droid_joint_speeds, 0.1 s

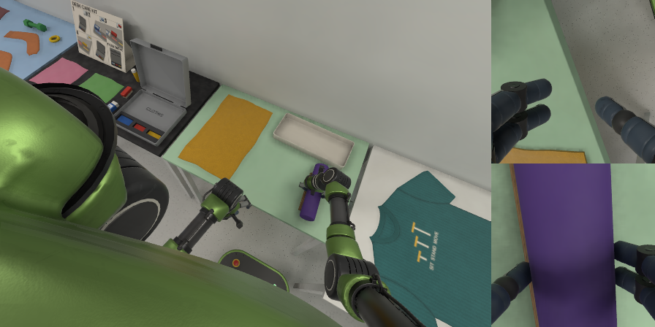R joints -16 15 59 30 -64 85, 554 -71 50, 20 -19 -96, 9 -97 21, 61, tips 0 -40 145, 12 38 146, -12 39 146. L joints -9 -29 117 -4 -99 -21, 305 171 135, 41 -23 -88, -77 43 -47, 35, tips 0 27 146, 12 -25 147, -12 -25 147. Torso joints 818. Base. Camera 88 31 1005, 41 22 -88, 48 -88 0

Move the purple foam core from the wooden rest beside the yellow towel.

[-0.04, -0.24, 0.76, -0.11, -0.54, 0.07, 0.64, 0.000, 0.000, 0.000, 0.000, 0.000, 0.000, 0.000, 0.000, 0.000, 0.00, -0.01, 0.01, 0.00, 0.01, 0.00, 0.72, 0.000, 0.000, 0.000, 0.000, 0.000, 0.000, 0.000, 0.000, 0.000, 0.001, 0.000, 0.000, 0.00]
